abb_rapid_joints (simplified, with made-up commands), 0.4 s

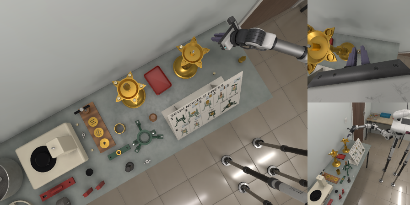R joints 31 96 -88 76 -98 59 25, 963 132 1029, 53 26 -81, 40 -92 -3, 13. Torso joints 669. Base. Camera 729 599 2056, 9 -5 -99, -48 -88 0
MoveAbsJ [30.9,95.7,-88.2,75.5,-97.6,59.1,24.9], v10, fine, tool0;
g_MoveTo 12.6;
Set_torso [669.4];
Set_base [0.0,0.0,0.0];

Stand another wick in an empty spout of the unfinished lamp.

MoveAbsJ [20.8,100.9,-87.3,66.5,-96.4,64.8,30.4], v300, fine, tool0;
g_MoveTo 8.8;
Set_base [0.0,0.2,0.0];
